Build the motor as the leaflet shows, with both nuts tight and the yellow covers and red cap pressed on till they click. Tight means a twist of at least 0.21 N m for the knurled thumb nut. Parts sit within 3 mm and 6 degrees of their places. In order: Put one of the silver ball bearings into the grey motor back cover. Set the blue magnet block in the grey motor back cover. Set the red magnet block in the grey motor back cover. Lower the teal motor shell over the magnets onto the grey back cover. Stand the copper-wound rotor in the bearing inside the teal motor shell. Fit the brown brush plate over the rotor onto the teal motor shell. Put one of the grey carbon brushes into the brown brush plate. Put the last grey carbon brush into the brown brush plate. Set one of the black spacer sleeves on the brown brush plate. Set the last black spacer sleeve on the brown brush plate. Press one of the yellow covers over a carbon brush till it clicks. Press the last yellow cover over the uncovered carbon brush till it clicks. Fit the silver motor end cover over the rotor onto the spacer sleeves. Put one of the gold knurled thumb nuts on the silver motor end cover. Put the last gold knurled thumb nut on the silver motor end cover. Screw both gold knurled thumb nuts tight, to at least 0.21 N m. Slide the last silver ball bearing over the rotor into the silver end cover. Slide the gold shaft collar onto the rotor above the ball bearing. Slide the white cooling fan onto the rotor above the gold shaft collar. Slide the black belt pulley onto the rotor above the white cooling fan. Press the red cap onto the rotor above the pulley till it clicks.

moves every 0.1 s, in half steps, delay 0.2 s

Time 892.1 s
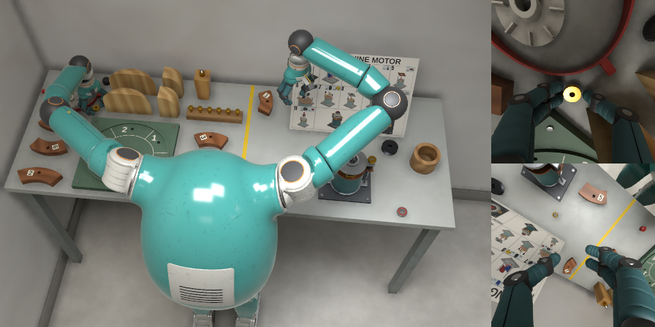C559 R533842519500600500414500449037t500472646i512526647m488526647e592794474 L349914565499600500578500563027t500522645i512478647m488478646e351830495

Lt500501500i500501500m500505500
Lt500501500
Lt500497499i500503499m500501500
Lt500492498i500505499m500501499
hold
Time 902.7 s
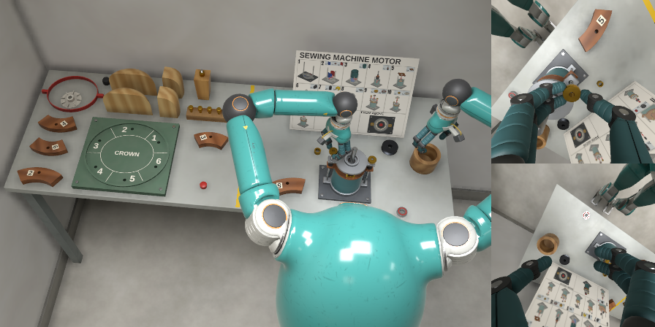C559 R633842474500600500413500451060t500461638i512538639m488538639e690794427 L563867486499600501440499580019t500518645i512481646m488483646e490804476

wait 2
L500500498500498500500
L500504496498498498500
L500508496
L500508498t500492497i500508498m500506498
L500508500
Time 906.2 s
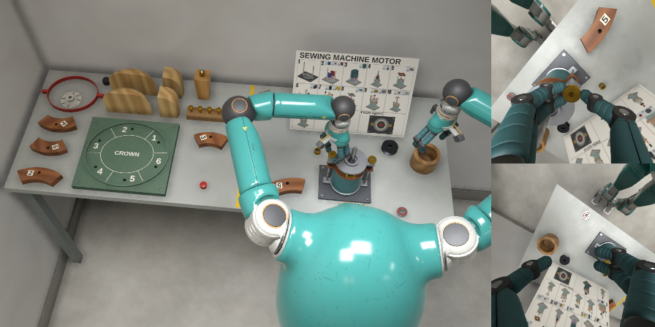C559 R633842474500600500413500451060t500461637i512538639m488538639e690794427 L563871485500600500439500579019t500518645i512481647m488483646e489806476

L500510498500500502500
hold
hold
hold
hold
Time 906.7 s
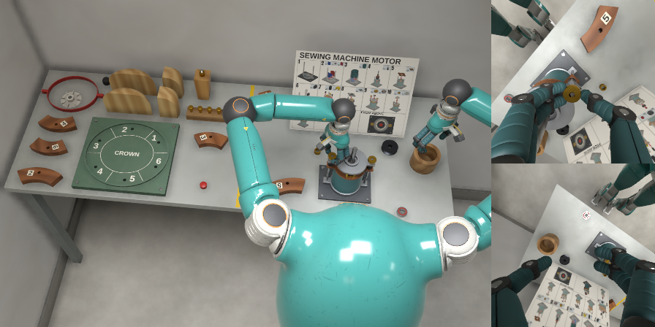C559 R633842474500600500413500451060t500461638i512538639m488538639e690794427 L563873485499600500439499579019t500519645i512481647m488483646e490807476

Rt500495504i500505503m500505503
Rt500483508i500516507m500515507
Rt500474508i500527508m500528508
Rt500473504i500524505m500525505
Rt500483502i500520501m500520501
Rt500492500
Rt500497500
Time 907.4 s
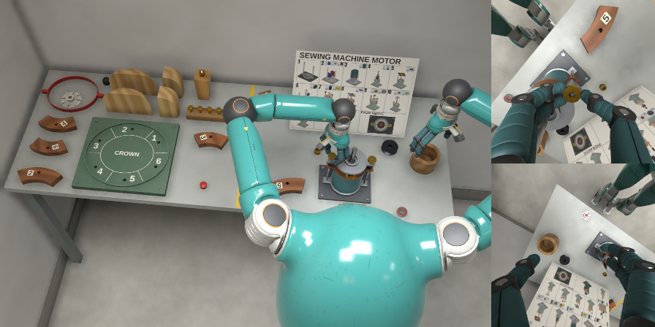C559 R633842474500600500413500451111t500435646i512564647m488564647e690794427 L563873485499600500439499579019t500519645i512481647m488483646e490807476

Rt500496499
R498500500500498500500t500503499i500496500m500496500
R490504501500488500500t500511499i500488500m500488500
R480508502500478500500i500489500
R474512503500472500500t500510499i500490499m500490499
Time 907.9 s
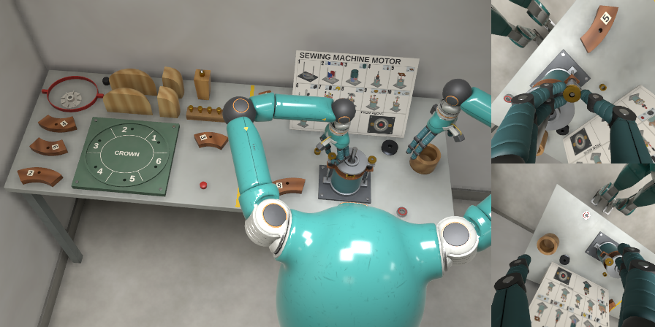C559 R633842474500600500413500450126t500428646i512571647m488571647e690795428 L563873485499600500439499579019t500519645i512481647m488483646e490807476

R472512503500470500500t500507500i500490500m500490500
R474512505500468500500t500506500i500489500m500489500
R474510505500466500500t500505500i500488500m500488500
R474510503500464500500t500506500i500489500m500489500
R474512503500462500500t500507500i500489500m500489500
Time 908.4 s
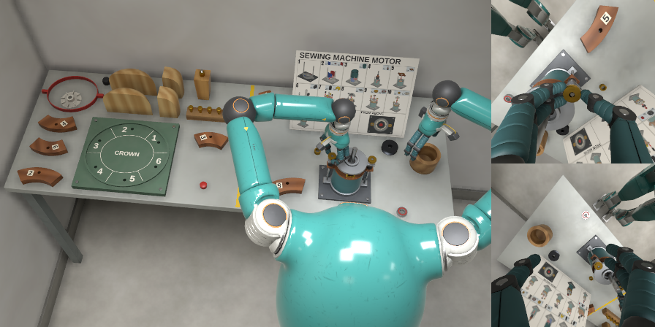C559 R627845475500600499428500430096t500442646i512555647m488555647e687796433 L563873485499600500439499579019t500519645i512481647m488483646e490807476

R474514503500462500500t500508500i500488500m500488500e486504518
R474512505500462500500t500509500i500488500m500488500
R474510505502460500500t500509500i500488500m500488500
R474514503500460500500t500509500i500488500m500488500
R474512503500460500500t500509500i500488500m500489500
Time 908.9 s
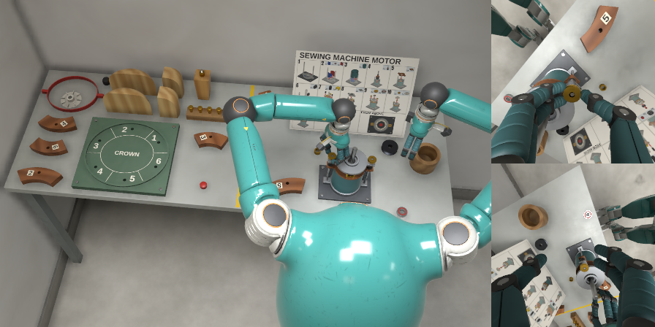C559 R619848477500600499461500408065t500454646i512536647m488536647e682799439 L563873485499600500439499579019t500519645i512481647m488483646e490807476

R474512505500460502500t500512500i500494500m500494500
R474512505500460502500t500512500i500495500m500495500 Lt500492498i500508497m500504499
R476514503500460500500t500512500
R476514503500460500500t500502499i500496499m500496499e484504516
R476514503500460500500t500504499i500495499m500495499
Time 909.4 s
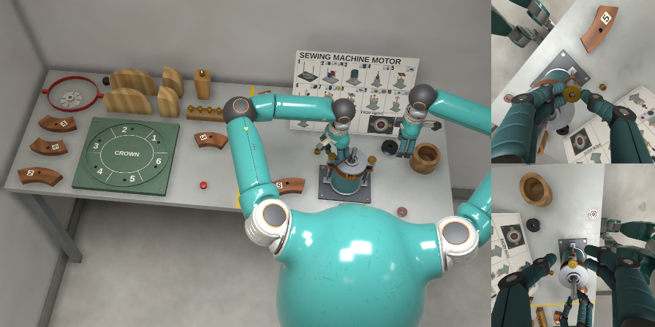C559 R613852478500600499494499400040t500468646i512524647m488524647e679802444 L563873485499600500439499579019t500519645i512482647m488483646e490807476

R474512505502460500500t500501500i500499500m500499500
R474512505502462500500t500506499i500498499m500498499
R476514503500464500500t500502500i500502500m500503500
R476514503500466500500t500502500
R476514503500466500500t500500501
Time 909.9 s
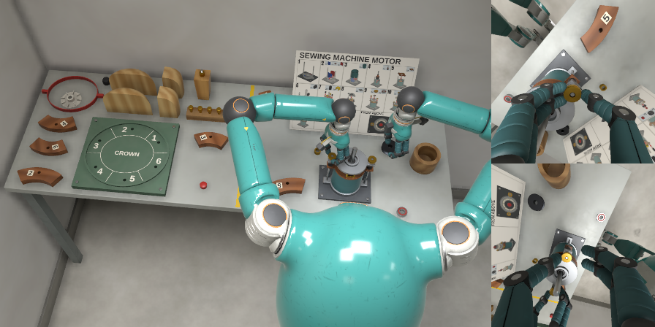C559 R606856479500600500535500406027t500476645i512520646m488520646e673805449 L563874485499600500439499579020t500519646i512482646m488484646e490807476

R476516503500466500500
R478518502500470500500
R478518504500472500500
R478518502500474500500
R482520502500478500500
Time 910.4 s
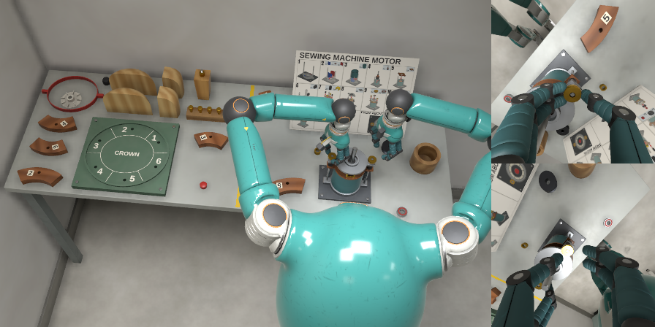C559 R599860480500600500562499421029t500476646i512522646m488522646e668808454 L563874485499600500439499579020t500519646i512482646m488484646e490807476

R486524502500484500500e492508505
R492526501500488500500
R496526500
R498526498 Lt500490496i500507498
R500514498
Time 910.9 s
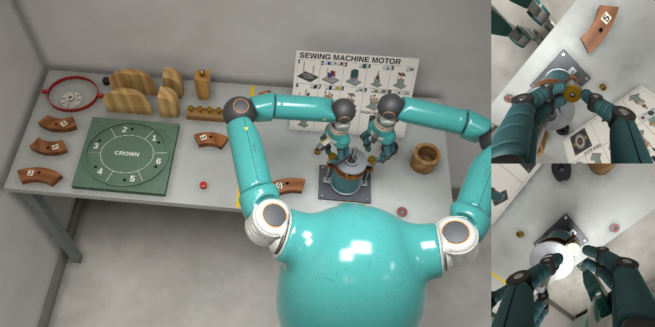C559 R596866481500600499574499432029t500476646i512522646m488522646e665811455 L563873485499600500439499579020t500519646i512482646m488484646e490807476

hold
hold
hold
hold
L498498498500542500500t500487495i500509497m500506498
L498500498500584500500i500510497m500507498
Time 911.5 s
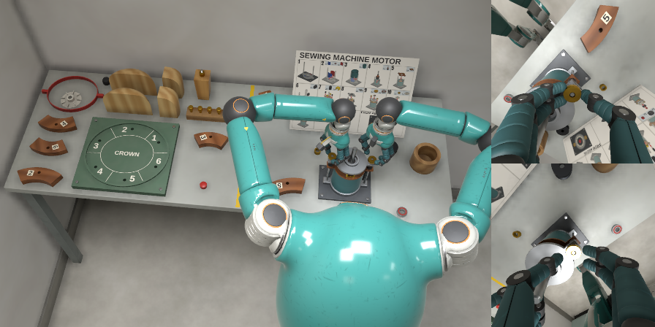C559 R596869481500600499574499433029t500476646i512522646m488522646e665813455 L563874485499600500439499579019t500519646i512482646m488484646e490807476

L500500498500598500500t500487495
L500500498500600500500t500487495
L498500498500602500500
L498498498500602500500
L498500500502602502500e500500500
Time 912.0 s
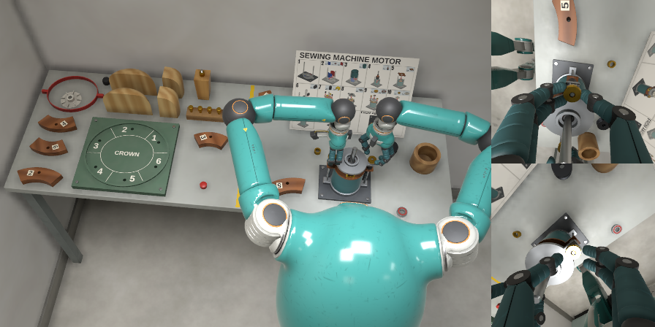C559 R596869480500600499574499433029t500476646i512522646m488522646e665813455 L563874485500600500520500598019t500519646i512482646m488484646e490810476

L500500500502600500500
L500498500500602500500
L498500500500596500500t500490496i500508497m500505498
L498500500502558500500t500496499i500503499m500502499
L500498502502520500500t500501500i500499500m500499500
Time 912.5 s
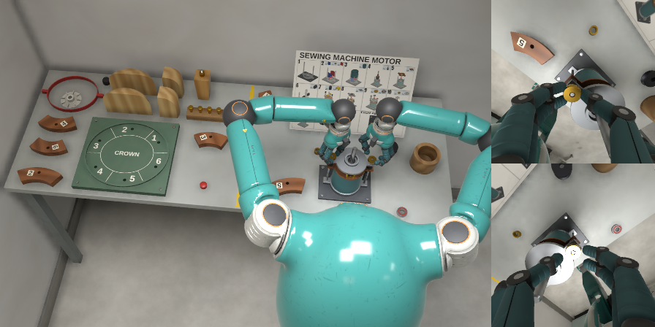C559 R596869480500600499574499433029t500476646i512522646m488522646e665813455 L563874485500600500587500550019t500519646i512482646m488484646e490811477

Lt500502500i500498500m500498500
L500500502500500500500t500503500i500497500m500497500
Lt500504500i500496500m500496500
L500500500500492500500t500503500i500498500
L500502500500452500500
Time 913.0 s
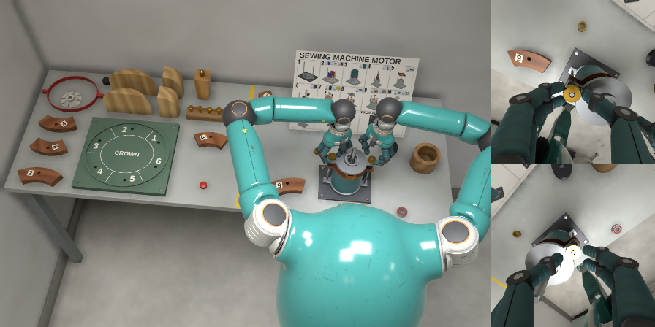C559 R596869480500600499574499433029t500476646i512522646m488522646e665813455 L563874485500600501594500534026t500522646i512479646m488480646e490811477

L498502500500412500500
L498502500500394500500e500490500
R500502500 L500500500500390500500
R500510500 L500500500500390498500m500499500
R500518502 L498500500500388498500
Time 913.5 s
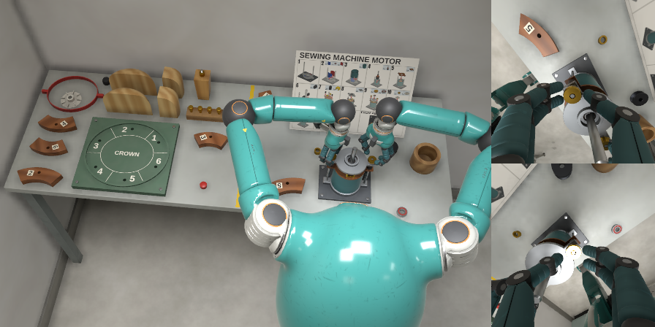C559 R596869480500600499574499433029t500476646i512522646m488522646e665813455 L563874485500600501554500584029t500524646i512477646m488478646e490810477

R500526500 L498500500498388500500
R500524500500496500500t500505500i500497501m500497501 L500500500498390500500t500495499i500504500m500503500e504486498
R500514500500478502500i500496501m500496501 L500500500500390500500t500494499i500505500
R500504500500462502500t500506500i500495500m500496500 L498500498500396500500t500494500m500504501
R500502500500472500500t500501500i500494500m500494500 L498502498500436500500t500501500i500505500m500504500
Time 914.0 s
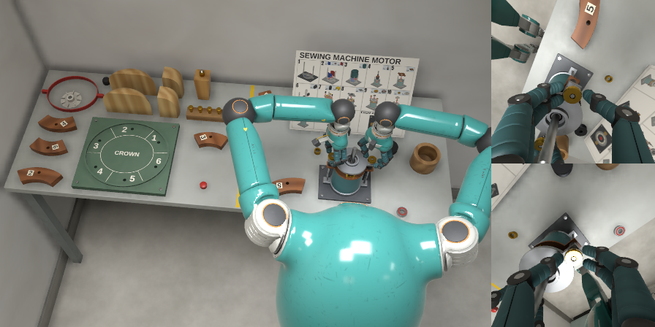C559 R596874481500600500579500438024t500479646i512520647m488521647e666816455 L563874485500600500446499584024t500521645i512480646m488480646e490807476

R500500500500496500500i500494500m500494500 L500500500500484500500t500501500i500505500m500504500
R500500500500544500500t500504499i500498499m500498499 L502500500500542500500t500496499i500501500m500502500
R500500500500588500500t500510497i500495498m500496498e500490500 L500500502500588500500t500490497i500503498m500504498
R500500502500606500500t500515494i500493496m500492496 L500500502500608500500t500488496i500505498m500505498
R502498500500610500500t500515494i500491496m500490496 L502500500500610500500i500506498
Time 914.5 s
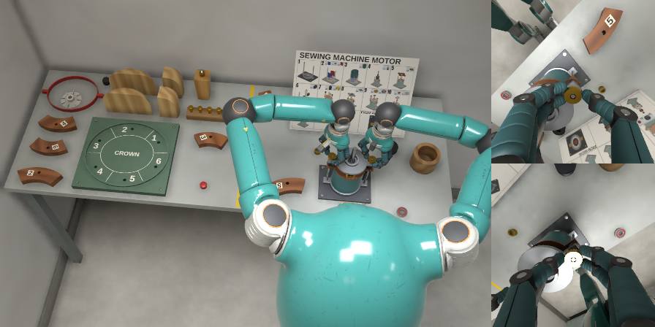C559 R596874481500600500564500423020t500481646i512517647m488518647e666815455 L563874485500600500450500587020t500520646i512482647m488482647e489808476

R502498500502612500500i500489496m500489496 L502498498500610500500i500508498m500507498
R502498500500612498500 L502498498500612500500e502502500
R502498500500610500500 L502500498502612500500t500489496i500509497m500508498
R502498500500612500500e500488500 L502498498502610500500t500487495m500508497
R502498500500612500500 L502498498500612500500i500510496m500509497
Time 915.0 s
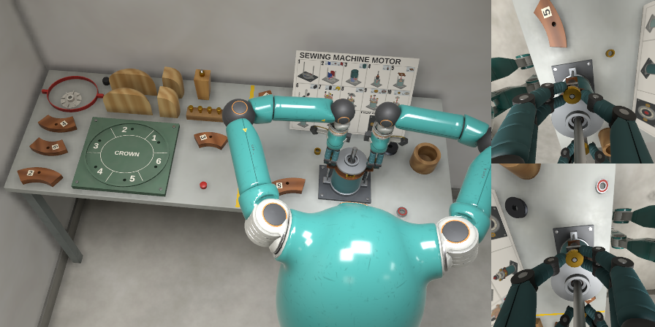C559 R596874481500600499476500403019t500482645i512517646m488518646e666815455 L563874485500600500540500592019t500519645i512483647m488482646e489810477

R500498500500604500500t500510496i500492497m500492497 L502498498500604500500t500490497i500507498m500506498
R500498500502566500500t500503499i500497499m500497499 L502498498500566500500t500497499i500502499m500502499
R500498500500516500500t500499500i500501500m500501500 L500498498500516500500t500501500i500499500m500499500
R500498502500458500500t500498500i500502500m500502500 L500500500500458500500t500502500i500498500m500498500
R498500502500412500500t500497500i500503500m500503500 L500500500500412500500t500503500i500497500m500497500e502488498
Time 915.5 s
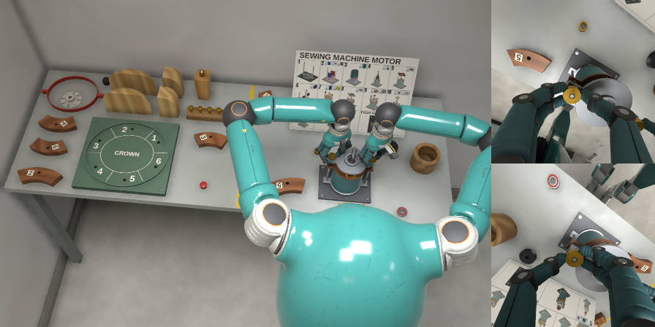C559 R596874481500600500414500449021t500481646i512518647m488519647e666813455 L563874485500600500593500536021t500520646i512482647m488482646e489812477

R498500500500392500500t500497500i500502500m500503500 L500500500500392500500t500503500i500497500m500497500
R500500500500390500500m500503500 L498500502500388500500
R500502500500388500500t500498500i500502500m500501500e500502502 L498502500498388500500i500498500
R498500500500388500500 L498500500500388500500m500499500
R498500498500390500500 L498500500500390500500e500486498
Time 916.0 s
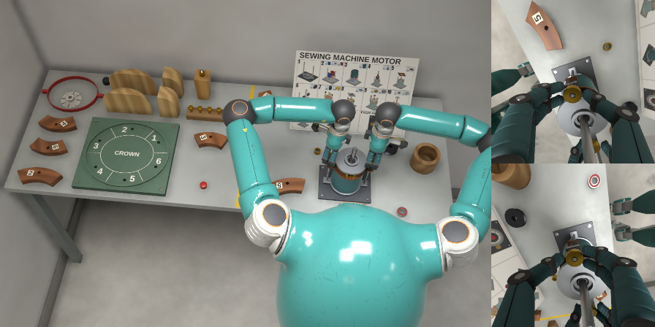C559 R596874481500600500480500402027t500478646i512521647m488523647e666815455 L563874485500600500536500593028t500523646i512479647m488478647e490810477

R498500498500388500500t500505500i500495500m500495500 L498498500500388500500t500495500i500505500m500504500
R500500498500388500500i500494500 L498498500500388500500m500505500
R500502500500396500500t500505500i500494500m500495500 L500502500500396500500t500495500i500506500m500505500
R500500500500434500500t500500499i500494500m500495500 L500500500500436500500t500500499i500506500m500502500
R500500498500484500500t500503499i500497499m500498499e498492500 L500500500500484500500t500496499i500503499m500502499
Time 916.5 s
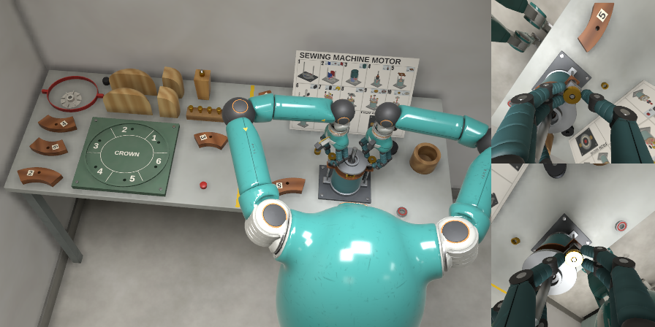C559 R596874481500600500580500440022t500480646i512518647m488519647e666816456 L562874485499600500431499572022t500520646i512482647m488481647e490807476

R500500500500542500500t500509497i500495498m500494498 L500500500500542500500t500491497i500506498m500506498
R500500500500588500500t500514495i500492496m500492496 L500500502500588500500t500486495i500509496m500509497
R500500500500608500500t500511496i500494497m500493497 L502500500500606500500t500486495i500510496m500509497
R500498500500612500500m500493498 L502498500500610500500i500511496m500510497
R500498500500610500500t500510497i500492498m500492498e498490500 L502498500500612500500e500502500
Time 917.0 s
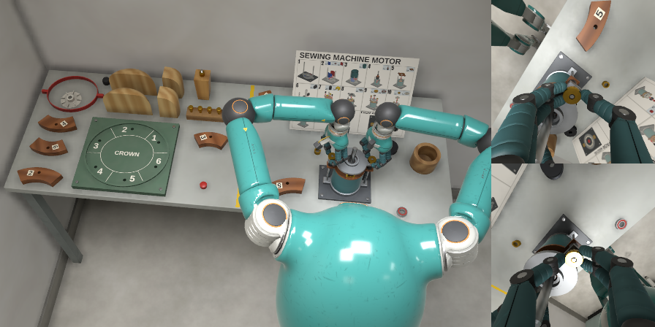C559 R596875481500600500547500411019t500481645i512517646m488518646e666816455 L562874485499600500468500595019t500518645i512483647m488482646e490809476

R500498500500612500500t500509497i500493498m500493498 L504498500500612500500
R502498500500612500500i500492498m500492498 L504498498500612500500t500491497i500507498m500506498
R500498500500612500500t500511496i500491497m500491497 L502498498500612500500t500489496i500508497m500507497
R500498500502610500500t500510496i500492497m500492497e498490500 L502498498500612498500t500488495i500509496m500508497
R500498500502602500500t500511496i500491497m500491497 L502498498500604498500t500486495i500510496m500509497
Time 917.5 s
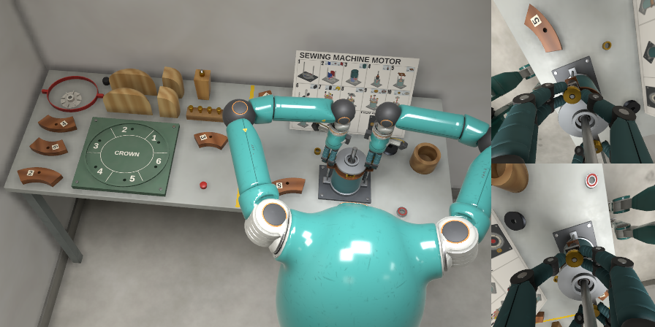C559 R596874481500600499447500415019t500482645i512517647m488518647e666814455 L563874485499600500566500575019t500519645i512483647m488482646e490811477

R500498500500566500500t500512496m500490497 L502498498500566500500
R500498502500524500500t500513495i500490496 Lt500487495
L500498498500504500500i500511496
Rm500489496
hold
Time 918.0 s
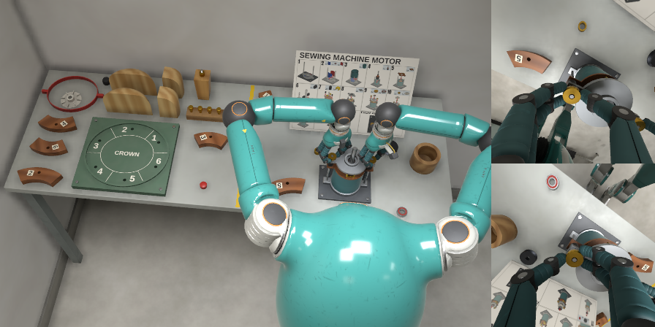C559 R596875480501600500413500451019t500482645i512517647m488518647e666813455 L563874485500600500594500533019t500518645i512483647m488482646e490812477

Rt500509496i500492497m500492497 Lt500490497i500508498m500507498
Rt500503499i500497499m500497499 L500498498500498500500t500497499i500503499m500503499
R500498502500492500500t500499500i500501500m500501500 L500498498500490500500t500501500i500499500m500499500
R500498502500454500500t500498500i500502500m500502500 L500498498500452500500t500502500i500498500m500498500e502490498
R498500502500412500500t500497500i500503500m500503500 L500500500500412500500t500503500i500497500m500497500
R498500502500392500500t500497500i500503500m500503500 L498500500500392500500i500497500m500497500
R500502500500388500500 L498502500498390500500t500502500
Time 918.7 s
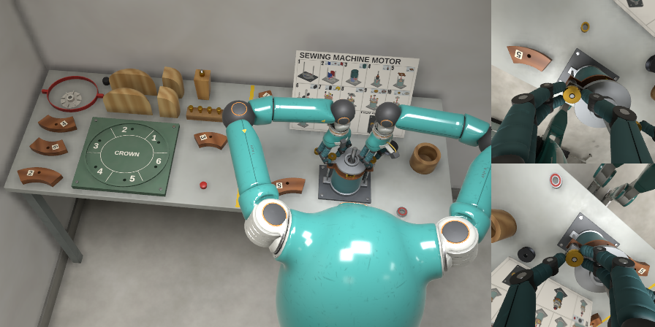C559 R596874481500600500421500439023t500480646i512519647m488520647e666813455 L563874485500600500588500547022t500520646i512481647m488481647e490811477

R500500500500390500500e500500502 L498500502500390500500i500498500
R500500500500390500500 L498500500500388500500e500486500
R498500498500388500500 L498500500500388500500
R498498498500388500500t500504500i500495500m500495500 L500496500500390500500t500495500i500505500m500505500
R500500498500388500500t500505500i500494500 L500500498500388500500t500494500i500506500
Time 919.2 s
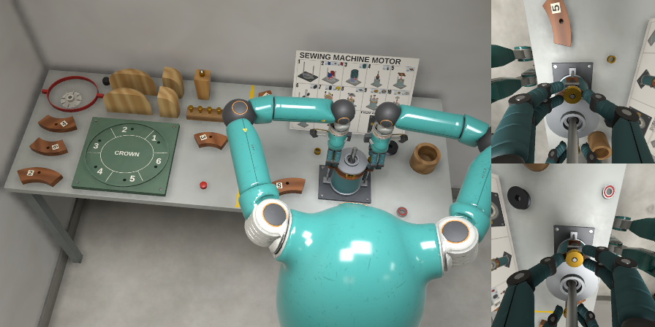C559 R596874481500600500522500402028t500477646i512522647m488523647e666815456 L563874485500600500494500600028t500523646i512478647m488478647e490809476

R500500500500398500500t500505500i500494500m500495500e500500500 L498500500500396500500t500494500i500506500m500505500
R500500500500436500500t500500499i500494500m500494500 L498500498500436500500t500500499i500506500m500505500
R500500500500484500500t500503499i500497499m500498499 L500500498500486500500t500495498i500504499m500504499
R500500500500544500500t500508497i500494497m500495498 L500500500500544500500t500490496i500507497m500507497
R500500502500588500500t500514495i500491496m500492497 L500500502500588500500t500484494i500509496m500509496
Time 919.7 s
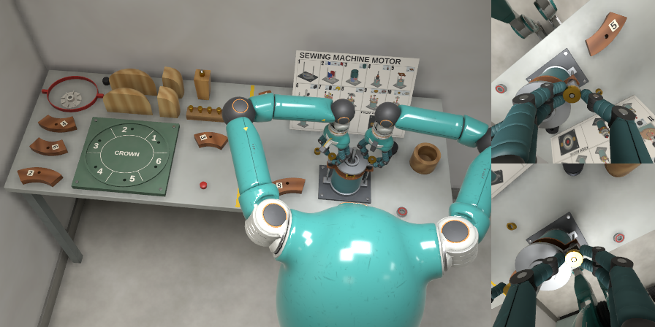C559 R596874481500600500585500447021t500480646i512518648m488518647e666816456 L562874485500600500425499566021t500520646i512482648m488481647e490807476

R500498502500606500500t500515494i500491496m500490496 L500500500500606500500i500510496m500509496
R500498500500610500500t500513495e500490498 L502500500500610500500m500510497e502502500
R500498500502612500500i500490496 L502500500500612500500
R502498500502612500500 L502498500500612500500
R500498500500612500500 L502498498500610500500
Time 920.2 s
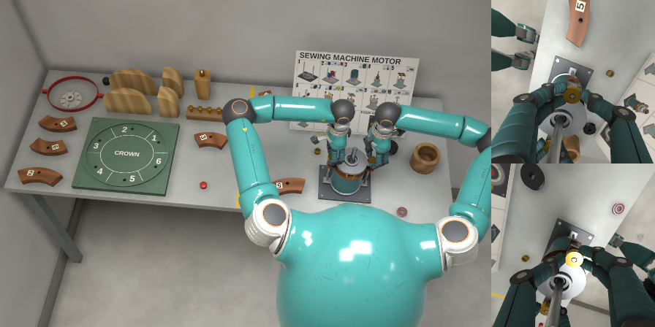C559 R596874481500600500517500402019t500481645i512516647m488518647e666814455 L563874485500600500500500600019t500519645i512483647m488483646e490809476

R500498500500612500500e498490500 L502500498502610500500
R502498500500612500500 L502500498502612500500
R502498500500604500500t500509497i500492498m500492498 L500498498500604500500t500490496i500508497m500507497
R500498502500566500500t500503499i500497499m500497499 L500498498500566500500t500496499i500503499m500502499
R500498502500516500500t500499500i500501500m500501500 L500498500500516500500t500501500i500499500m500499500
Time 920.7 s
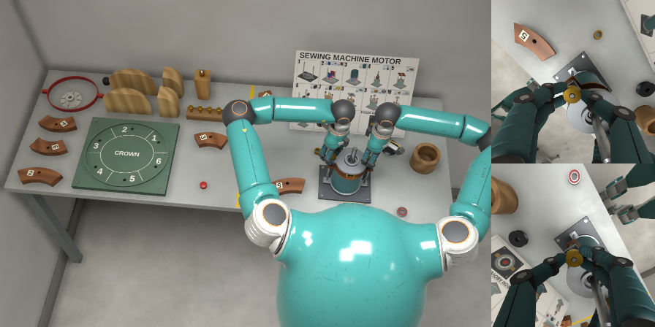C559 R596875480500600500424500435019t500482645i512516646m488518646e666814455 L563874485500600501586500552019t500519645i512483647m488483647e489812477

R500498502500456500500t500498500i500502500m500502500 L500498500500458500500t500502500i500498500m500498500
R500498502500412500500t500497500i500503500m500503500e500500500 L500500500500412500500t500503500i500497500m500497500e502488500
R498500500500392500500t500497500 L500500500500392500500t500503500i500496500m500497500
R500500500500390500500i500501499 L498500500500390500500m500497500
R498502500500388500500i500502500e500504500 L498500502500388500500
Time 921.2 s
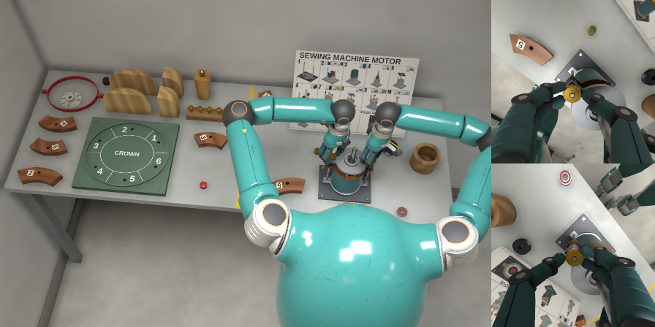C559 R596874481500600500442500419025t500479645i512520647m488521647e666814455 L563874485500600501571499571025t500522646i512480647m488480647e490810477

R498500500500388500500i500502500m500501500 L498500502500388500500
R498500498500388500500 L498500500500390500500
R500502498500390500500t500504500i500495500m500495500 L500500498500390500500t500495500i500505500m500505500
R500500498500388500500e500500500 L500500500500388500500t500494500i500506500e500486498
R500498500500396500500t500504500i500494500m500494500 L498500500500396498500t500494500i500506500m500505500
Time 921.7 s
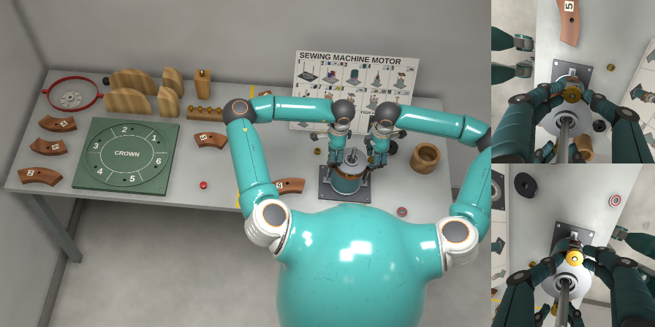C559 R596874481500600500542500409028t500477645i512522647m488522647e666816455 L563874485499600501475499597029t500523646i512478647m488478647e490809476

R500498500500434500500t500499500i500494500m500499500 L498500498500434498500t500500499m500505500
R500500500500486500500t500504499i500497499m500497499 L500500500500484500500t500496498i500504498m500503499
R500500500500542500500t500509497i500495497m500493497 L502500500500542500500t500490496i500506497m500507497
R500500500500588500500t500511496i500494497m500492497 L500500502500588500500t500489496i500507497m500507497
R500500500500606500500e500492500 L500498502500608500500
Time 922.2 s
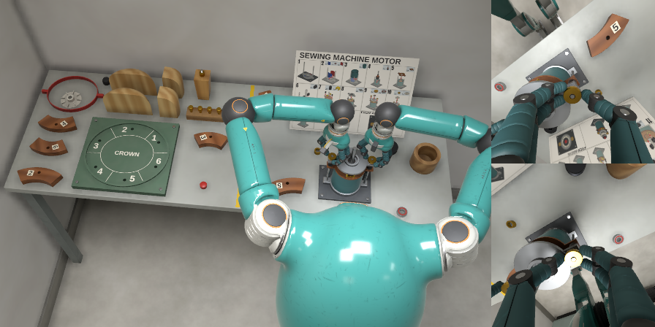C559 R596874481500600500585500447022t500479646i512517647m488518647e666816455 L562874485500600501425499566021t500520646i512483647m488482647e490807476

R500498500500610500500i500494498 L502498500500610500500t500490497
R500498500500610500500t500509497 L502498500500610500500
R500498502500612500500 L502498500500612500500e502502502
R502498500502612500500i500493498m500492497 L502498500502612500500m500507498
R502498500502612500500t500511497i500492498m500490497e500488498 L502498498502612500500
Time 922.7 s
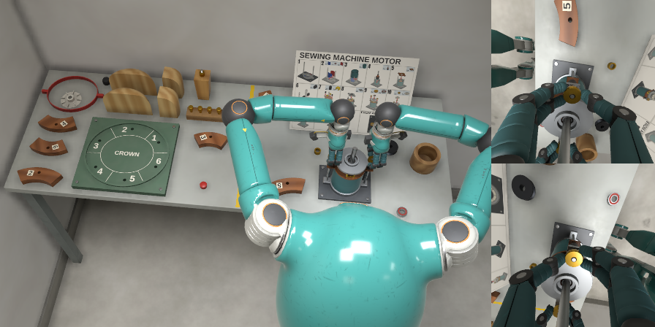C559 R596874481500600500508500400019t500481645i512517646m488518647e666815455 L563874485500600500509500600019t500519645i512483646m488483646e489810477

R500498500500612500500t500509497i500493498m500491497 L502498498500612500500
R500498502500604500500t500506498i500495498m500494498 L502498498500602500500t500492497i500506498m500505498
R500500502500564500500t500502499i500498499m500498499 L502500498500564500500t500497499i500502499m500502499
R500498502500514500500t500499500i500500499m500501500 L502498498500516500500t500501500i500499500m500499500
R500500502500458500500t500498500i500502500m500502500 L500498500500458500500t500502500i500498500m500498500
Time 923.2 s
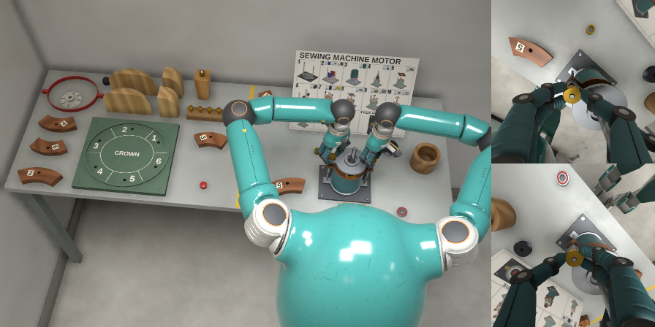C559 R596874480501600499415500447020t500481645i512517647m488518647e666813455 L563874485500600500592500539020t500519646i512483647m488482647e489812477

R500500502500412500500t500497500i500503500m500503500e500500500 L500500500500412500500t500503500i500497500m500497500
R500500500500392500500t500497500 L498500500500392500500t500503500i500497500m500497500
R500500500500390500500t500499500 L498500500500390500500
R498500500500390500500i500501500m500502500 L498500500498388500500i500498500e504488500
R498500500500390500500t500499500i500501500m500501500 L498500500498388500500
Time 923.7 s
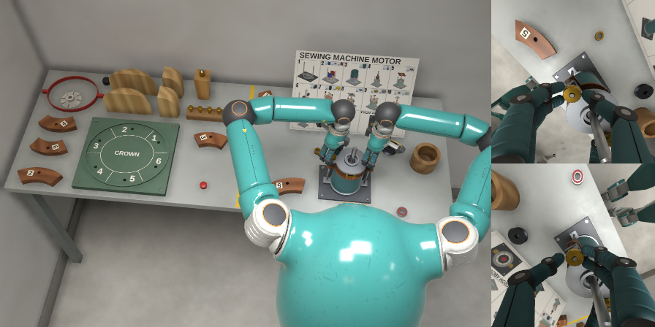C559 R596874481501600500451500413026t500478645i512521647m488521647e666814455 L563874485500600501563499578026t500522646i512479647m488479647e490811477

R498500498500390500500t500499500e500500500 L498500500500390500500
R498500498500388500500t500504500i500495500m500495500 L498500500500390500500t500495500i500505500m500505500
R500500500500388500500t500505500i500494500m500494500 L498500500500388500500t500494500
R500502500498396500500t500505500m500494500 L500500500500396500500t500494500i500506500m500505500
R500500500500436500500t500499500i500494500m500499500 L500500498500436500500t500499500i500506500m500501500
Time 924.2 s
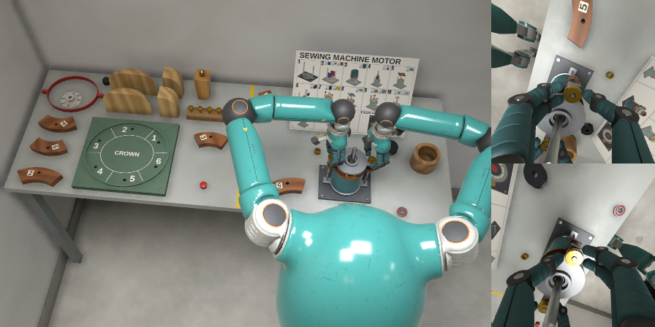C559 R596874481500600500560500420025t500479645i512520647m488521647e666816455 L562874485500600500455500589024t500521646i512479647m488480647e489808476

R500498498500484500500t500503499i500497499m500497499 L500500498500486500500t500496498i500503499m500503499
R500500500500542500500t500508497i500494497m500493497e500492500 L500500500500542500500t500490496i500505497m500507497
R500500502500588500500t500513495i500492496m500491496 L502500502500588500500t500486495i500507497m500510497
R500498500500606500500t500510496i500494497m500493497 L502500500500606500500i500508497m500509497e502502500
R500498500502612500500t500509497 L502500500500610500500
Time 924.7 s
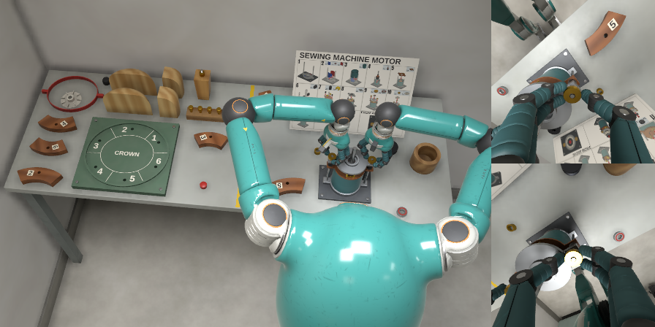C559 R596875481500600499572500430020t500480645i512516647m488518647e666816456 L562874485500600500441500581020t500519646i512483646m488482646e489809476

R502498500502612500500i500493498 L502498500500612500500t500487495i500509497m500509497
R502498500500610500500m500492498 L502498498500612500500
R500498500500610500500e498490500 L502498498500610500500
R500498500500612500500 L502498498500612500500t500486495
R502498500500612500500t500509497 L502498498500612500500
